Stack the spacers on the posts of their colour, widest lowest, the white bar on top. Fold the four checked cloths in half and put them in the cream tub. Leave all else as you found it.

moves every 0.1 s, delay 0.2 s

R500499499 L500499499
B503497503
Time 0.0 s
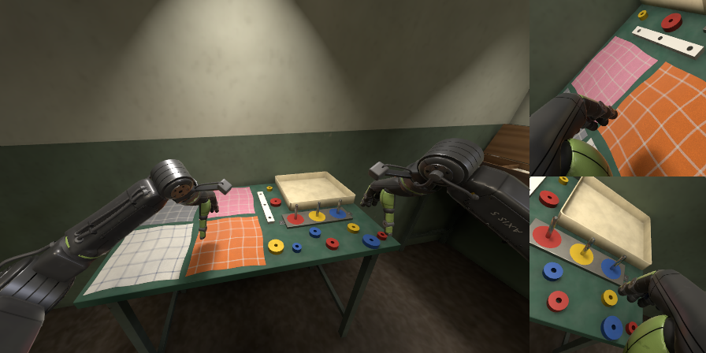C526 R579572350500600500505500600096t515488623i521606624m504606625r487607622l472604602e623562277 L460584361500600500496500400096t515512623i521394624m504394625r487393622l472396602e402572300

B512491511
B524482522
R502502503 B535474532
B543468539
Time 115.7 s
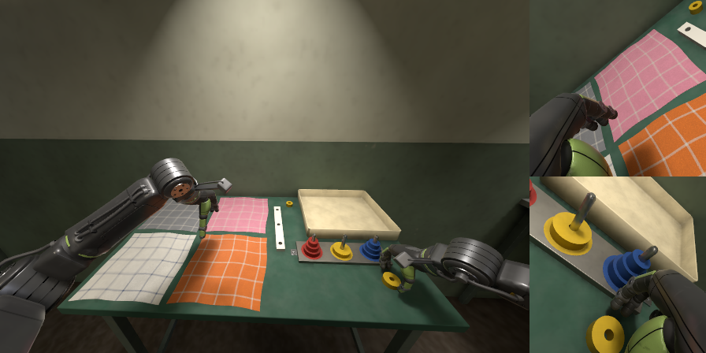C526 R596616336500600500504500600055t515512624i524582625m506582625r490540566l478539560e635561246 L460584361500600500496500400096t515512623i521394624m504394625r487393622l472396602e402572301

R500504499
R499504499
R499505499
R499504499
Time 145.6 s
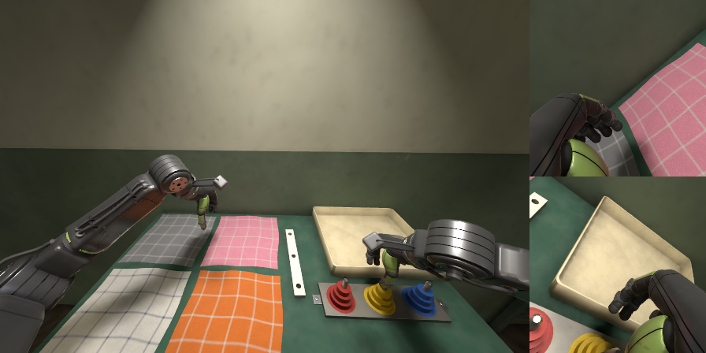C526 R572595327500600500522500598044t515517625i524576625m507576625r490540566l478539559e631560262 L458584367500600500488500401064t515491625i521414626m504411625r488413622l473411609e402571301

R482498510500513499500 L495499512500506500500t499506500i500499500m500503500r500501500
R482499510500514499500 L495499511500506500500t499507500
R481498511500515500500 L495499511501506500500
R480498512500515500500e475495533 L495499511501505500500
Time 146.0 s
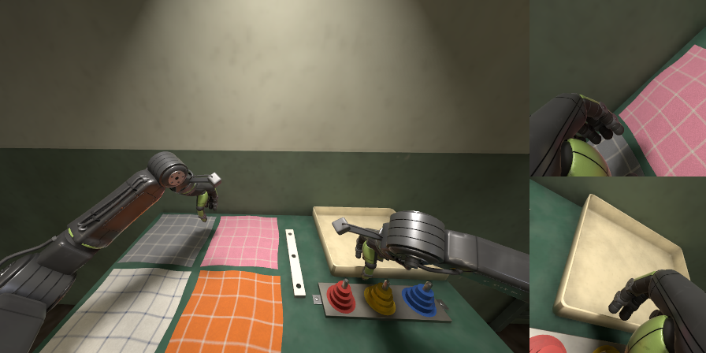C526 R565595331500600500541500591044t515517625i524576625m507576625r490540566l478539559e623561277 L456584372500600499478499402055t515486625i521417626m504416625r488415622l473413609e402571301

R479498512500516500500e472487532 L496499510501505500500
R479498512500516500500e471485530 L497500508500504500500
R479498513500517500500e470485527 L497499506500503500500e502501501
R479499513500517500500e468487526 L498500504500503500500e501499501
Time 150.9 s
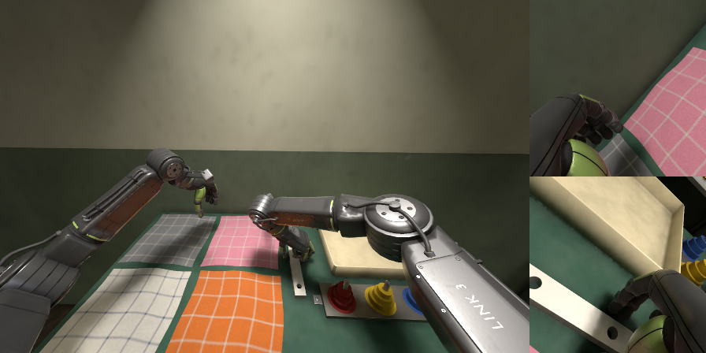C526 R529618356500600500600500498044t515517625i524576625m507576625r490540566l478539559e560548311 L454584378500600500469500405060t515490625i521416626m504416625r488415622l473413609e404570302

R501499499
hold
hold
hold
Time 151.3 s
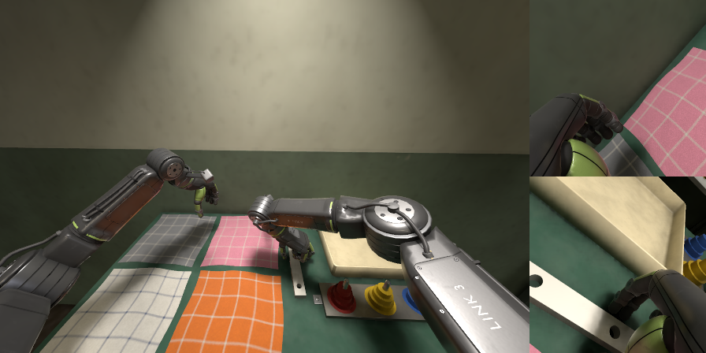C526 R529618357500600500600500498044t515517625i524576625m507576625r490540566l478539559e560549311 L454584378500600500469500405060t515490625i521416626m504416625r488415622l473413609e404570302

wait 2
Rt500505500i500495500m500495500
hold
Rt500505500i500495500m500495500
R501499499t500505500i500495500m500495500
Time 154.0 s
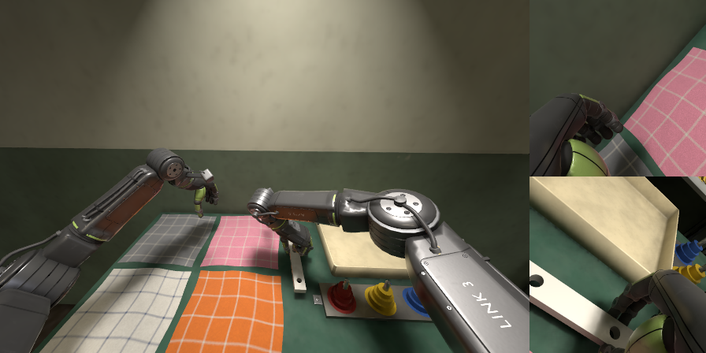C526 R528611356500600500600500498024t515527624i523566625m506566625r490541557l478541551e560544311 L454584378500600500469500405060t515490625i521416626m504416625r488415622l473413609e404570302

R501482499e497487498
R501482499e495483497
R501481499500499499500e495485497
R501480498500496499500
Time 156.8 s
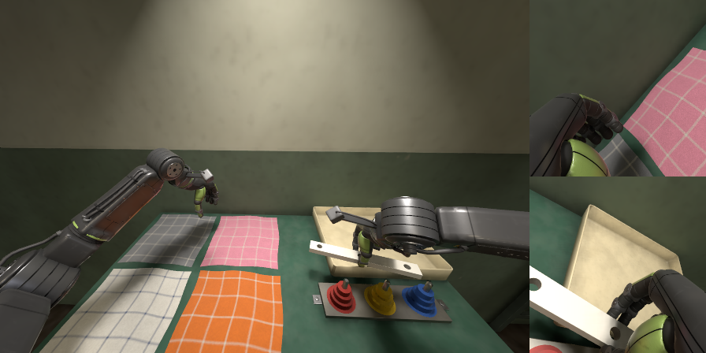C526 R566589331501600500531500595024t514526624i524565625m506566625r490543556l478542551e624533268 L454584378500600500469500405060t515490625i521416626m504416625r488415622l473413609e404570302

R515499489500488500500
R514499490499488500500
R513498490499489500500
R512498491500493500500
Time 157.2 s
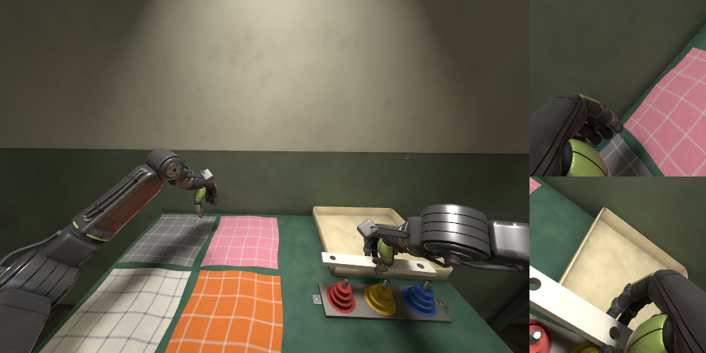C526 R573590327501600500512500599024t514526624i524565626m506566625r490543556l478542551e631540256 L454584378500600500469500405060t515490625i521416626m504416625r488415622l473413609e404570302

R511500491500496500500
R510503493
R508505494
R505507496
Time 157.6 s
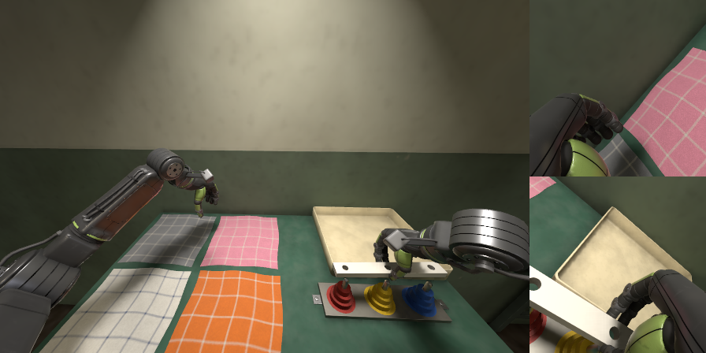C526 R578590324501600500504500600024t514526624i524565626m506566625r490543556l478542551e634545249 L454584378500600500469500405060t515490625i521416626m504416625r488415622l473413609e404570302

R502507497
R501507498
R500506499
R499503499
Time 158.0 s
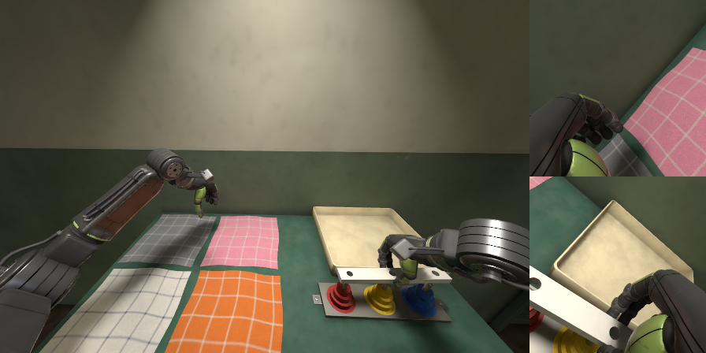C526 R579594323501600499504501600024t514526624i524565626m506566625r490543556l478542551e635547246 L454584378500600500469500405060t515490625i521416626m504416625r488415622l473413609e404570302

hold
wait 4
R498499499
hold
hold
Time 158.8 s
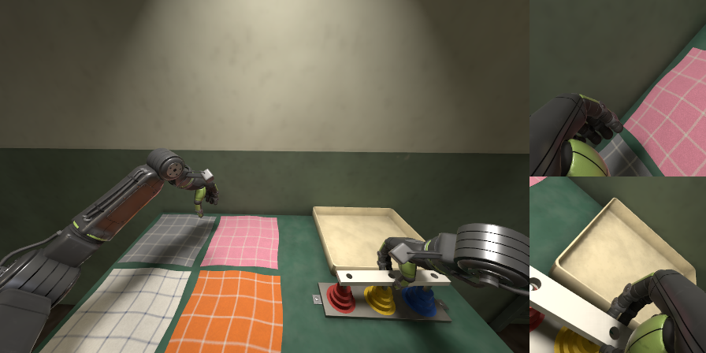C526 R579595323501600499504501600024t514526624i524565626m506566625r490543556l478542551e635547247 L454584378500600500469500405060t515490625i521416626m504416625r488415622l473413609e404570302

hold
R500499499501501501500
R499500500501502502500
R499502500500501502500
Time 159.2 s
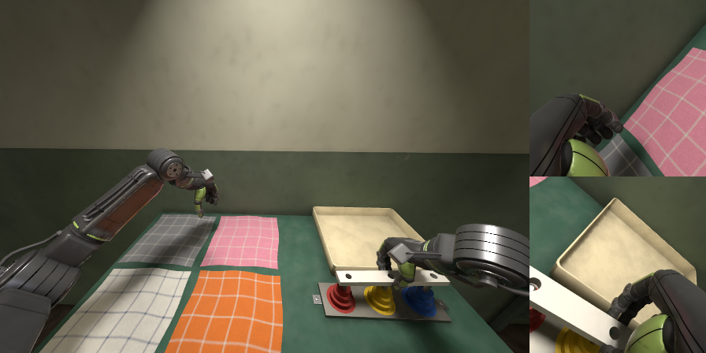C526 R579595323500600500505500600024t514526624i524565626m506566625r490543556l478542551e635548246 L454584378500600500469500405060t515490625i521416626m504416625r488415622l473413609e404570302

R499504499
R499504499500500501500
R499504499
R500504499
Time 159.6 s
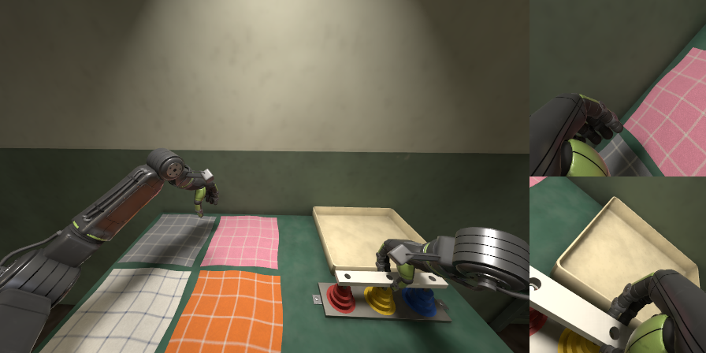C526 R579597323498600500506500600024t514526624i524565626m506566625r490543556l478542551e635548246 L454584378500600500469500405060t515490625i521416626m504416625r488415622l473413609e404570302

R500504499
R499504499
R499504499
R499504499
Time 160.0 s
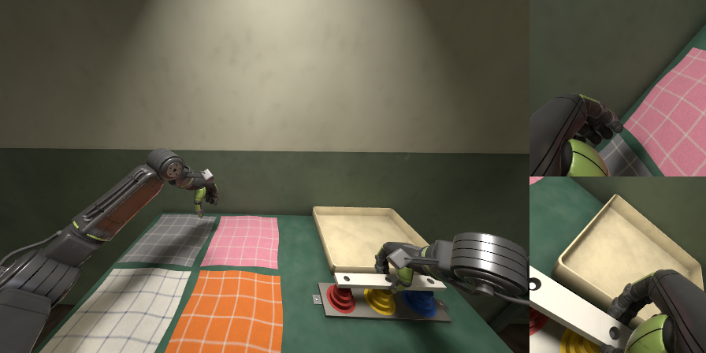C526 R579600323498600500506500600024t514526624i524565626m506566625r490543556l478542551e635549246 L454584378500600500469500405060t515490625i521416626m504416625r488415622l473413609e404570302

R499504499
R499505499
R500505499
R500504499
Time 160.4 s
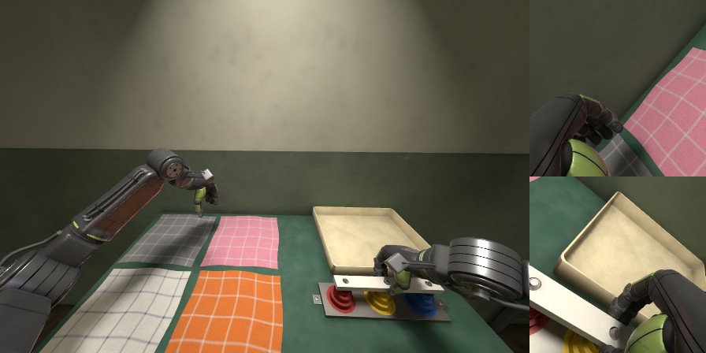C526 R579602323498600500506500600024t514526624i524565626m506566625r490543556l478542551e635549246 L454584378500600500469500405060t515490625i521416626m504416625r488415622l473413609e404570302

R499503499
R499502499
R499502499
R499499499
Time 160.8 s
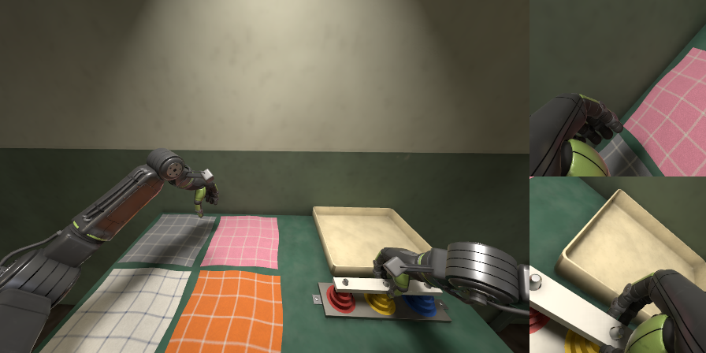C526 R579604323498600500506500600024t514526624i524565625m506565625r490543556l478542551e635550247 L454584378500600500469500405060t515490625i521416626m504416625r488415622l473413609e404570302

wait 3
R500499499
hold
Rt502516496i499492498m500492497
Rt500502500i500499500m500499500
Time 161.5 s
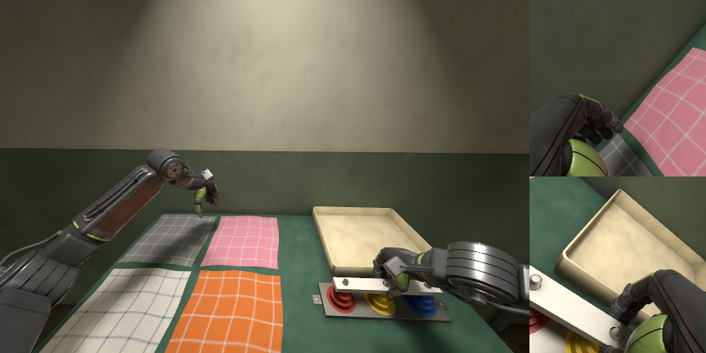C526 R579603323498600500506500600025t515526625i524565626m506566625r490543556l478542551e635550246 L454584378500600500469500405060t515490625i521416626m504416625r488415622l473413609e404570302

Rt500498500i500502500m500502500
Rt500497500i500504500m500504500
Rt500492500i500509500m500509500r500499502l500499501
Rt500492500i500509500m500509500r500498504
R499499499t500495500i500506500m500505500r500499503l500498505
Rt500500499r500499506l500499504
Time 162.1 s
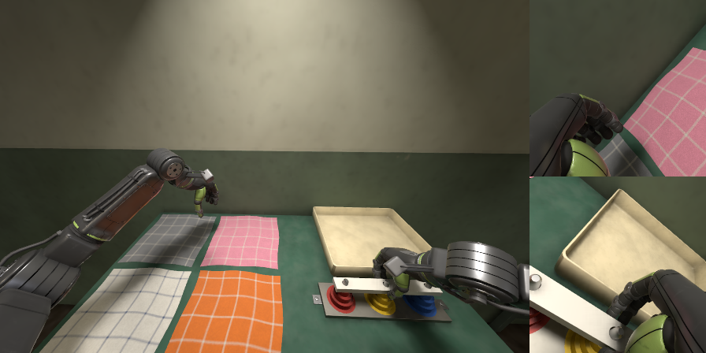C526 R579604323498600500506500600037t514520625i524572626m506572625r490542557l478541552e635550246 L454584378500600500469500405060t515490625i521416626m504416625r488415622l473413609e404570302

Rr500499505
Rr500499505l501499503
R499496499t500496500i500503500m500504500r500500502l501499503
R499491499r500500502
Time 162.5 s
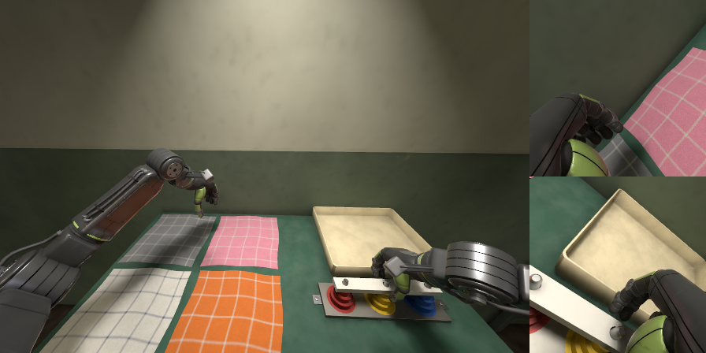C526 R579604323498600500506500600042t515518624i524576626m506575625r490540563l478540556e635550247 L454584378500600500469500405060t515490625i521416626m504416625r488415622l473413609e404570302

R499485499500499499500i500503500l500500502
R500481499500499498500
R500480499
R499482499500499499500
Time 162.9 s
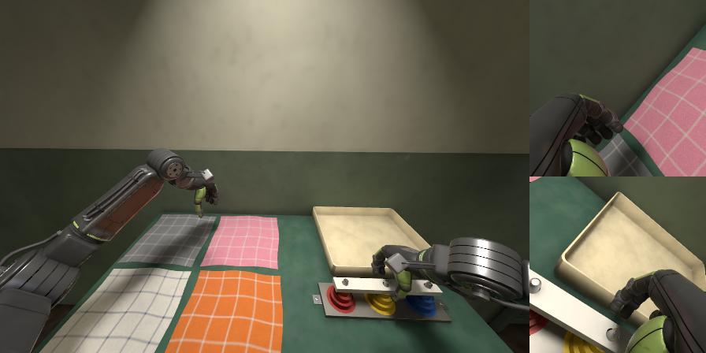C526 R579599323499600500505500600049t514514624i524579626m506579625r490540566l479539559e635549247 L454584378500600500469500405060t515490625i521416626m504416625r488415622l473413609e404570302

R499486500
hold
hold
hold
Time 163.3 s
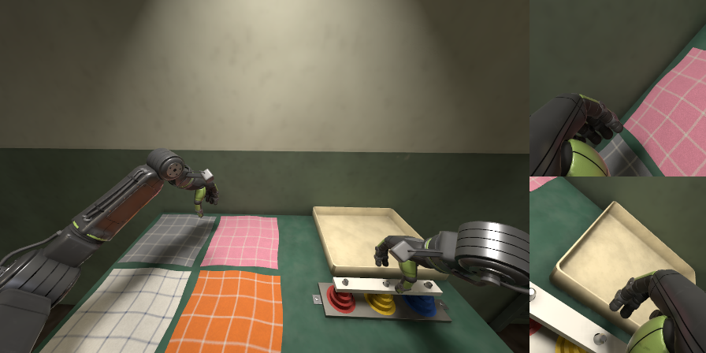C526 R579593323500600500504500600050t514514624i524579626m506579625r490540566l478539560e635547247 L454584378500600500469500405060t515490625i521416626m504416625r488415622l473413609e404570302

Li500499500
Lt500505500i501494500m500497500r500505499l500501500
Lt500512501i501489501m501490501r500523491l502516500
Lt500518499i502483499m502483500r502542469l505539488
Lt501516498i502485498m502482500r502537453l506546465
Lt501510498i502490498m501488499r502520459l504529455
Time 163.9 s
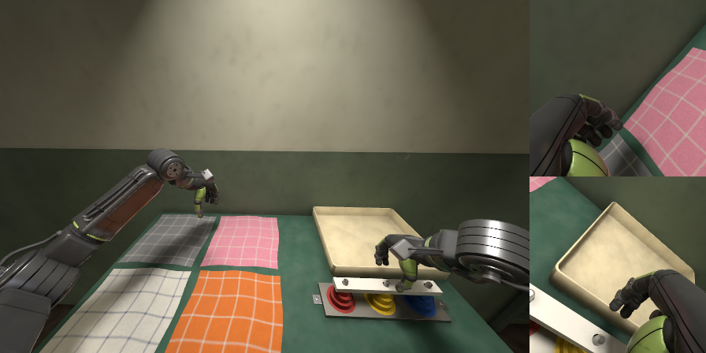C526 R579593323500600500504500600050t514514624i524579626m506579625r490540566l478539560e635547247 L454584378500600500469500405076t514499626i522407626m505409626r487431616l474423610e404570302

Ll502509467
Li500499500l500500483
Lr500500498l500500494
R497498501t501495500i500505500m500505500 L500500499t500490501i500510501m500511500r500500496l500500496
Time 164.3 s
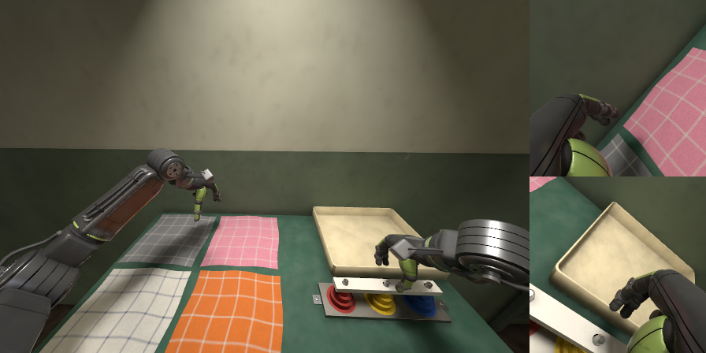C526 R579593323500600500504500600050t514514624i524579626m506579625r490540566l478539560e635547247 L454584378500600500469500405096t515512623i524394624m506394625r490460570l479461565e404570302

R493499505 L500501500t499484501i500512501m500512500
R488499508500499500500 L501503500500499499500t499485501i500513500m500512500
R484499511 L502505500t500488500i500511500m500512500
R481499513500499500500 L502506500500499500500t500496500i500502500m500503500
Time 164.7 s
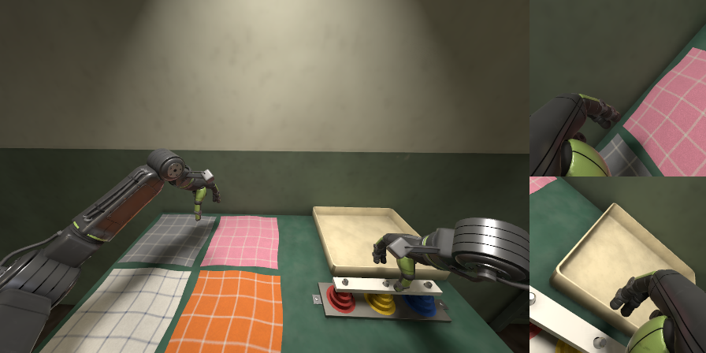C526 R577593325500600500504500600058t515510624i524583626m506584625r490540566l478539560e634546251 L454584378500600500469500405080t515500624i524405626m506404625r490460567l478461559e404570302

R479499515501498501500 L502506501500499500500t501482499i500508500m500509499r500499498l501499499
R476499517501498501500e487485527 L503507501500498499500t500497500i500501500m500501500r500499500l501500500
R475499519500498501500 L504508500t501483499i499509500m500509499r500500498l500500499
R473499520500498501500 L504508501501499499500t500506500i500501500m500501500r500500501l500500501
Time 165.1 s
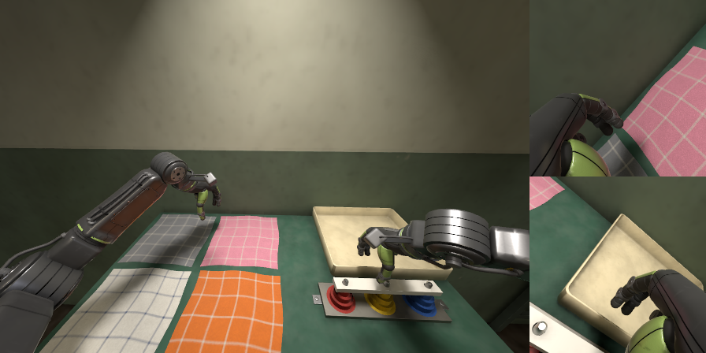C526 R568593331499600500502500600059t515510624i524584626m506584625r490540566l478539560e629540262 L455587379501600500471500404057t515486624i524414625m506414625r490460565l479461559e404572302

R471499521501498501500 L503509501501498499500
R470499522501498501500 L503510501500498499500
R469499523501498501500 L504510501500498499500
R468499524501497501500 L504510501500498499500
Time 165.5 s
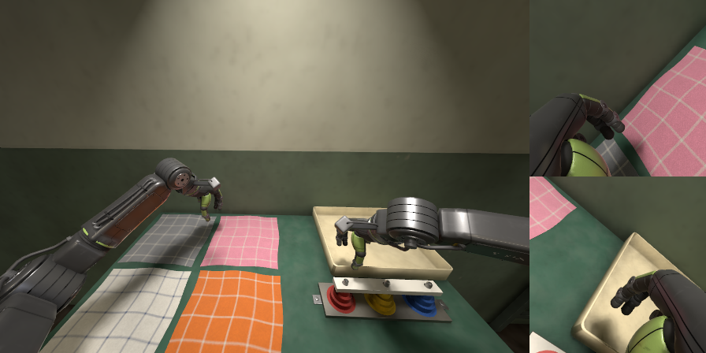C526 R557593341498600500499500600059t515509624i524584626m506584625r490540566l478539560e621536275 L457592380502600500473501404057t515488624i523416625m506416625r490460566l479461559e405574302

R467499524501497501500 L504511500500498499500
R467499525501498501500e472495527 L503511500501498499500
R467499525501498501500e470496526 L503511501501498499500
R467498525501497501500e469498524 L503511501500498499500
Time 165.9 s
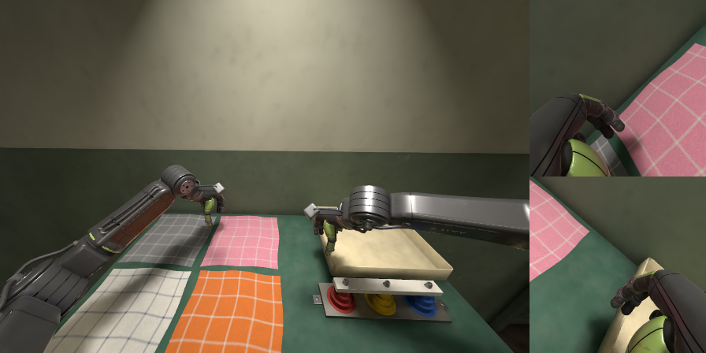C526 R543593351497600500495499600059t515509624i524584626m506584625r490540566l478539560e609534288 L459597380503600500476501403059t515490624i524416625m506416625r490460566l479461559e406577301

R467499525501497501500 L503511500500498499500
R468499525501498501500 L503511500500498499500
R468498524501498501500 L503511500501498499500
R469501523501498501500 L502511500501498499500
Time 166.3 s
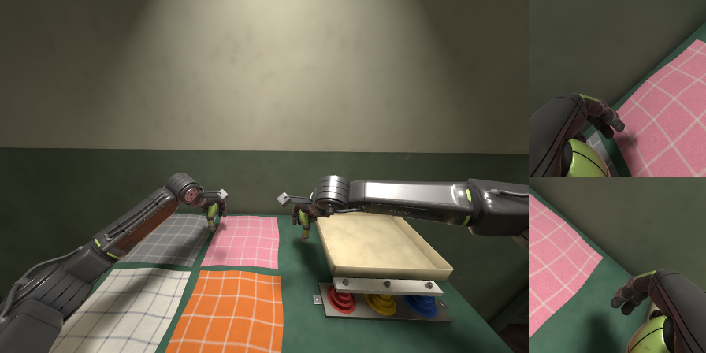C526 R529593363496600501491499600059t515509624i524584626m506584625r490540566l478539560e595533298 L460602381505600501479502402059t515490624i524416625m506416625r490460566l479461559e407580301

R471504522 L502510500
R474510520 L502510500
R479517516 L502509499
R485523511 L502509499
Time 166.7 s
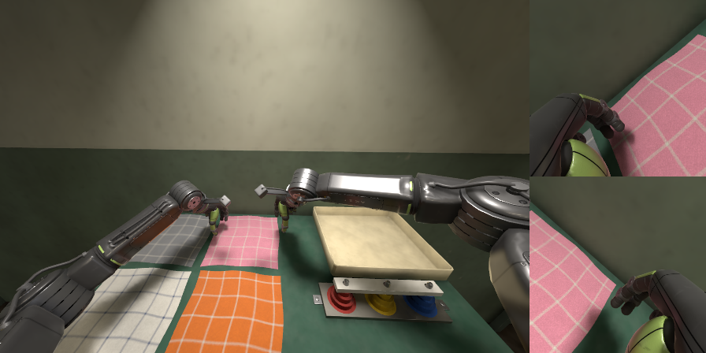C526 R515594374495600501489498599059t515509624i524584626m506584625r490540566l478539560e582537305 L461607382506600502481503402059t515490624i524416625m506416625r490460566l479461559e407582300

R492526506 L502508499
R496525503 L501507499
R499524500 L501506499
R501521499 L501505499
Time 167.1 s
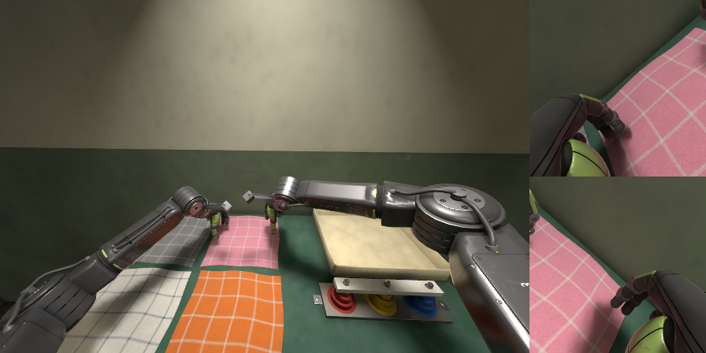C526 R509606379495600501489498599059t515509624i524584626m506584625r490540566l478539560e576543308 L462612382506600502481503402059t515490624i524416625m506416625r490460566l479461559e407584299

R502517499 L501504499
R501511499 L501503499
R501505499
hold
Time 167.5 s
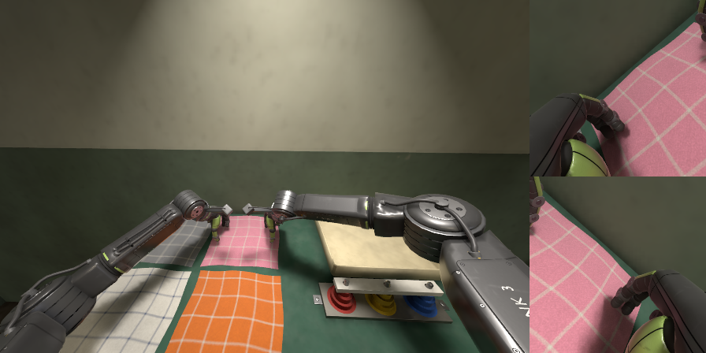C526 R509614379495600502489498599059t515509624i524584626m506584625r490540566l478539560e575547309 L462614382506600502481503402059t515490624i524416625m506416625r490460566l479461559e407585299

hold
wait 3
R502498499
hold
hold
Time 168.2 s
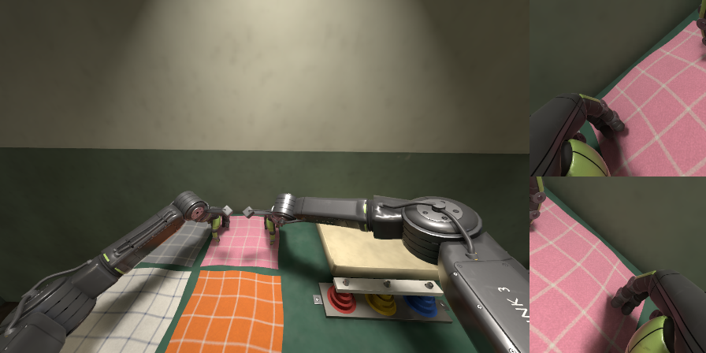C526 R509615379495600502489498599059t515509624i524584626m506584625r490540566l478539560e575548309 L462615382506600502481503402059t515490624i524416625m506416625r490460566l479461559e407586299

R501499499
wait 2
R502500500500500501500 L501500499
R503502501 L501501500499500500500
R503503501 L501502500
R501502500 L501502499
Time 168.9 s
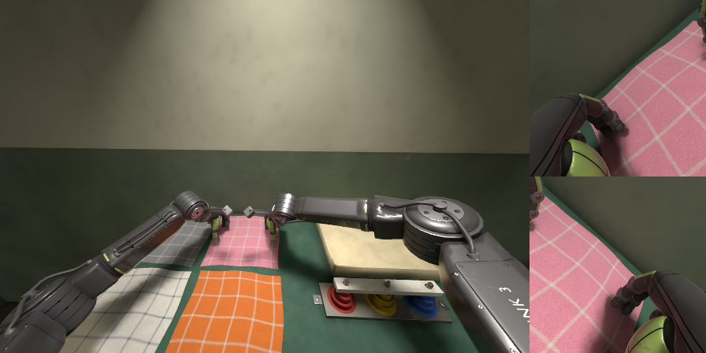C526 R510615379494600502489498599059t515509624i524584626m506584625r490540566l478539560e576548309 L462615382506600502481503402059t515490624i524416625m506416625r490460566l479461559e408586299

R500502499 L501502499
R500502498 L501502499
R501502498 L501502499
R501502499 L501502499
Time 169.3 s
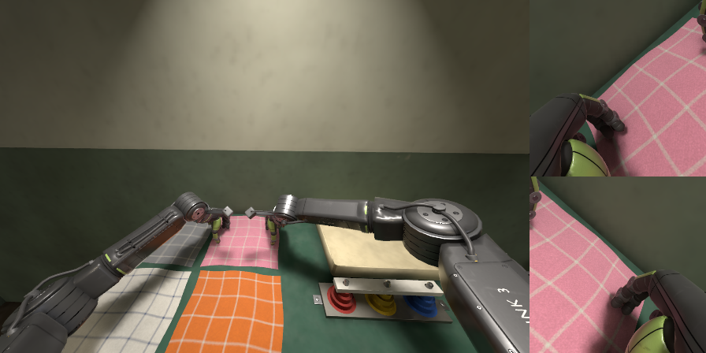C526 R510617379494600501489498599059t515509624i524584626m506584625r490540566l478539560e576549309 L462616382506600501481502402059t515490624i524416625m506416625r490460566l479461559e408586299

R501502499 L501501499
R500502499 L501502499
R500502499 L501502499
R500502499 L501503499
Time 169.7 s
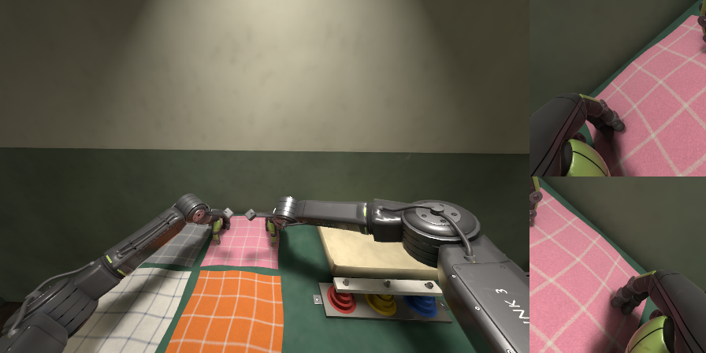C526 R510618379494600502489498599059t515509624i524584626m506584625r490540566l478539560e575550309 L462618382506600501481502402059t515490624i524416625m506416625r490460566l479461559e408587299

R500503499
hold
Lt500501500
hold
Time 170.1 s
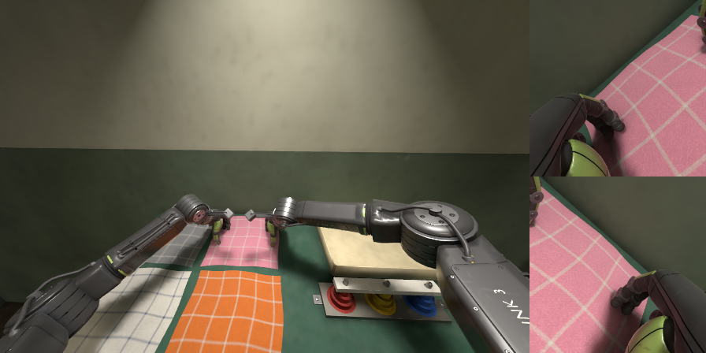C526 R510618380494600502489498599060t515509624i524584626m506584625r490540566l478539560e575550310 L462618382506600501481502402059t515490624i524416625m506416625r490460566l479461559e408587299

hold
Rt500500501 Lt501500501
hold
R501504499
R501504499t501500500
hold
Lt501501500
R501504499500501500500 L500504499500500500500
R501503499499501500500 L500503499499500500500t502501500
R501503499498500500500 L500503499498500500500
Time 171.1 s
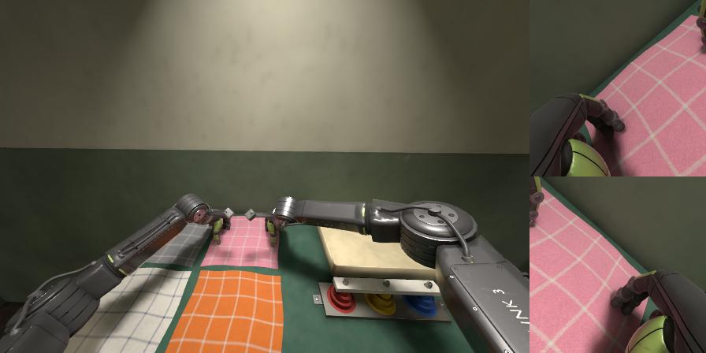C526 R510618380494600501489498599060t515509624i524584626m506584625r490540566l478539560e575550310 L462618383506600500481501402059t515491625i524416625m506416625r490460566l479461559e409587300

R501503499498500500500 L500503499498500500500
Rt501501500
L500502498499500500500t501501499m500499501
R501504498m500501501 Lt500500499
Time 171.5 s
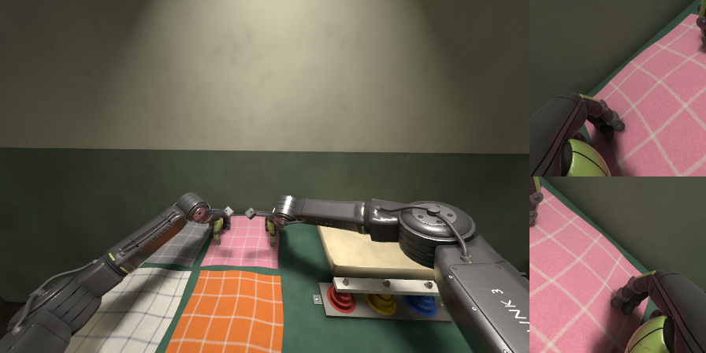C526 R510618380494600500489500599059t515509624i524584626m506584625r490540566l478539560e574550310 L462618383506600498481500402060t516491624i524416625m506416624r490460566l479461559e409586300

L500503499t499500500m500499502
hold
Rt499500500
hold
Rm500501502
L501504498
R501504498499500500500 L501504498499500500500
R501505498500500500500m499502501 L501504498500500500500m500498501
hold
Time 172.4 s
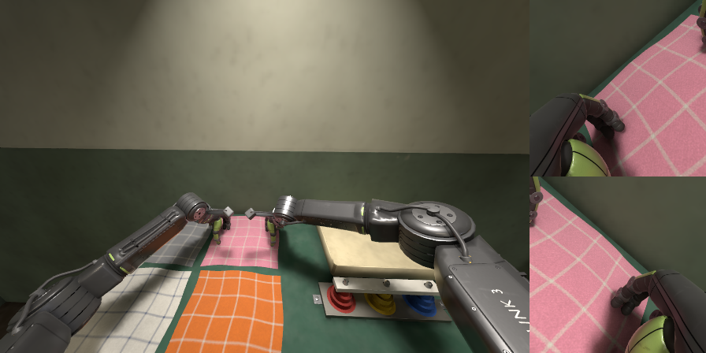C526 R510618380494600500489499599059t515509624i524584626m506584625r490540566l478539560e575550310 L462618383506600499481500402060t515491625i524416625m506416625r490460566l479461559e409587300

Rt500503500i500497500m500499501 L500504498t500497500i500503500m500501501
Rt501510499i500496499m500495499r500500499l501500499 Lt500491500i500505500m500505500r500500499l500500499
Rt502521497i499490499m500489498r500500497l501501498 L500505499t501480497i499510499m500510498r500500497l500500497
Rt502529495i499487499m500484497l501500497 Lt502471494i499514498m500516496l501500497
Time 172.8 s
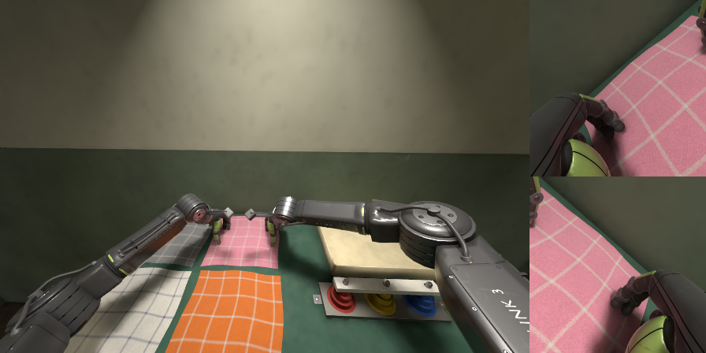C526 R510618380494600501489498599057t514510624i524582625m506583625r490540566l479539559e575550310 L462618383507600500481501402057t515490625i524419625m506416625r490460566l479461559e409587300

Rt502527495i499488499m500485497r500500497l501500497 Lt502471494i499512498m500516497r500500497
Rt501516497i500491499m500490499r500500497l501500498 L501504500t501479496i500509499m500510499r500500497l501499498
Rt500501501r500500497l500500498 Lt498517504i501492502m500492503r500500502l500500502
R501504496t499494503i500496500m500498502r500500497l500500498 Li501488502m500489503r500500502l500500502
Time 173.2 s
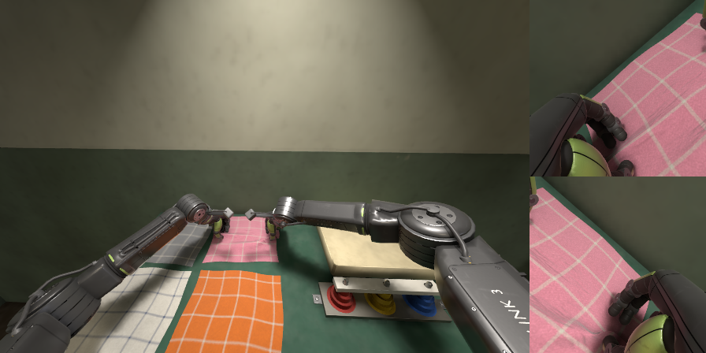C526 R510618380494600501489499599015t517538620i523570624m506567622r490540562l479539556e575550310 L462618383507600499481501402014t517461619i523431624m506433622r490460563l479460556e409587299

R501498498500500500500i500496500m500499501r500500497l500500498 L501498499500500500500i501486502m500487503
Rt500498501i500494500m500498501l500501498 Lt500515502i501490501m500490502r500500502l500500502
R500499500t500501500i500495500m500497500r500501498l500501498 Lt500512500i500498500m500492501
Rt500503500m500497500r500501498 L500501498t500510500i500503500
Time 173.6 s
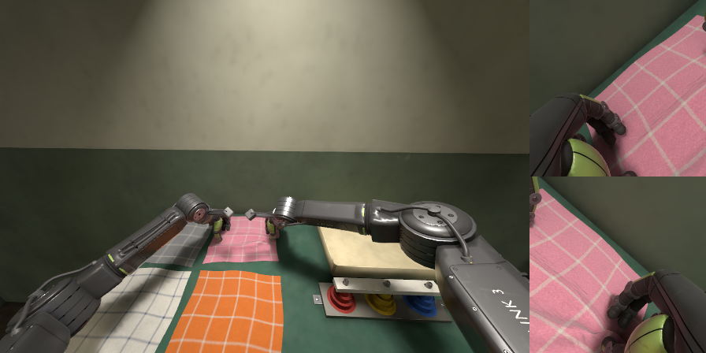C526 R510618380494600501489498599017t516533623i523566625m506565624r490540559l479539553e575550310 L462618383507600500481501402045t515481625i524418626m506423625r490460565l479461558e409587299

Ri500497500m500497500l500501499 Lm501494501
Rr499501499l500501499
Rt500499500r499502499
R501500499t500498501r500501501l500500501 Lt500502500
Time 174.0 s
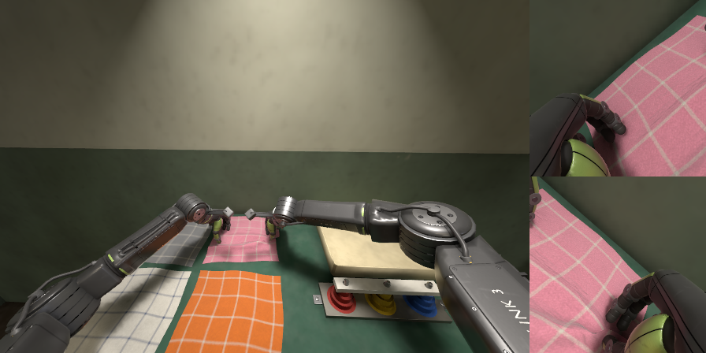C526 R510618380494600501489499599011t516536623i523562625m506561624r490541557l478541552e575550310 L462618383507600500481501402052t515488624i524421626m507421625r490460566l478461559e409587299

R501501499t500497501i500501500m500500501r500500502l500500502 L501502499t500501499
R501503499r500499503l501499503 Lt500500499m500496501
Rt499497501r500499503l501499503 Lt500499500
R501504499m500501501r500499503l501499503 Lt500497500
Rr500500503 L501503500
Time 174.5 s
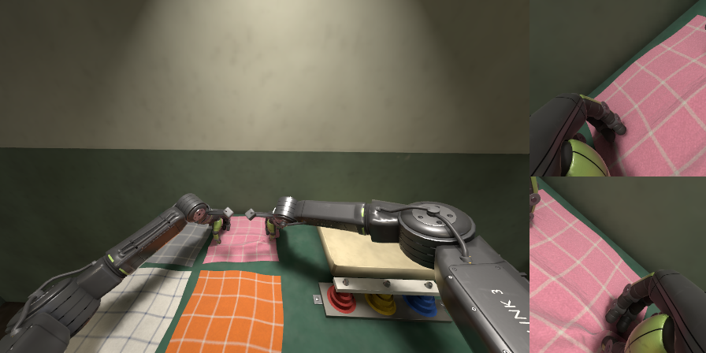C526 R510618381494600501489498599012t516534623i523563625m506561624r490541560l479540554e575551310 L462618383507600500481501402052t515488624i524421626m506421625r490460566l478461559e409587300

R501504498t500504499i500497500m500498500r500500502l500500502 Lt500497500
Rt501513496i499492498m500494498r500500499l500500499 Lt500496501
Rt502523491i498488496m500489495r500500497l500500498 Lm500497502
Rt502521491i498489496m499488495 Lt500495501
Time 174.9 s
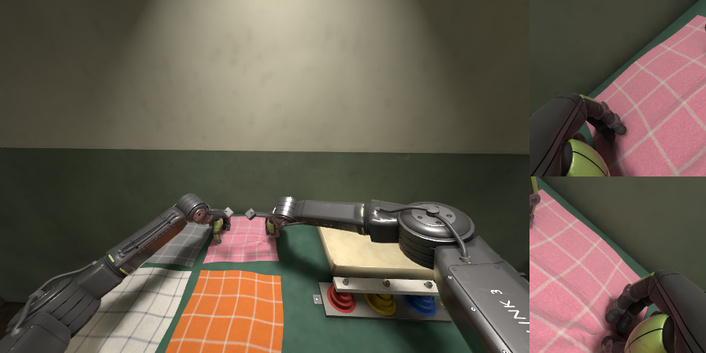C526 R510618381494600501489498599007t516538622i523560624m506560624r490541562l479540557e575551310 L462618383507600500481501402052t515488624i524421626m506421625r490460566l478461559e409587300

Rr500500497l501501498
Rt502510496i499493498r500501497l501501498 Lt500494499
Ri499492498m500495499l500501498 L500503499t500494499
R500503499t502511495i499491497l500501498 Lt500494499
